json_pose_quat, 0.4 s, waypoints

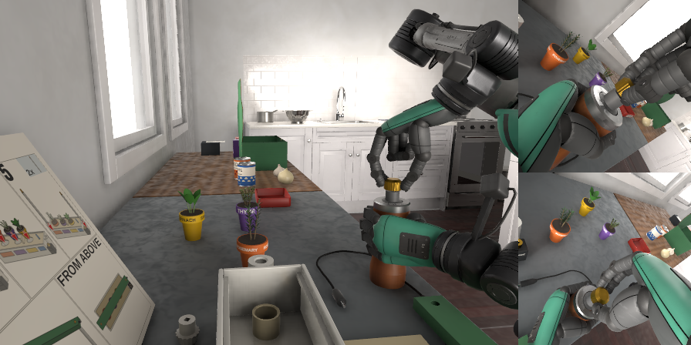R 431 -102 176, 5 -4 -100, 66 -75 6, 20, tips 15 31 123, 23 67 125, 6 66 124, -10 40 63, -21 39 56. L 427 -145 106, -17 -98 -4, -99 17 0, 9, tips 16 -34 122, 21 -61 124, 4 -53 123, -12 -59 122, -27 -65 109. Base. Camera 679 413 299, -5 -98 -20, -100 6 -1
{"right": {"position": [0.431, -0.102, 0.176], "rotation": [0.029, 0.935, 0.353, 0.016], "gripper": 0.020, "thumb": [0.015, 0.031, 0.123], "index": [0.023, 0.067, 0.125], "middle": [0.006, 0.066, 0.124], "ring": [-0.010, 0.040, 0.063], "little": [-0.021, 0.039, 0.056]}, "left": {"position": [0.427, -0.145, 0.106], "rotation": [0.532, 0.465, -0.549, 0.446], "gripper": 0.009, "thumb": [0.016, -0.034, 0.122], "index": [0.021, -0.061, 0.124], "middle": [0.004, -0.053, 0.123], "ring": [-0.012, -0.059, 0.122], "little": [-0.027, -0.065, 0.109]}, "base": [0.000, 0.000, 0.000]}

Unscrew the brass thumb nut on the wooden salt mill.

{"right": {"position": [0.433, -0.104, 0.176], "rotation": [0.023, 0.704, 0.710, 0.019], "gripper": 0.005, "thumb": [0.016, 0.039, 0.121], "index": [0.023, 0.062, 0.124], "middle": [0.006, 0.062, 0.123], "ring": [-0.010, 0.040, 0.059], "little": [-0.021, 0.040, 0.053]}, "left": {"position": [0.427, -0.145, 0.104], "rotation": [0.536, 0.466, -0.545, 0.444], "gripper": 0.000, "thumb": [0.016, -0.049, 0.118], "index": [0.021, -0.056, 0.123], "little": [-0.027, -0.061, 0.108]}}
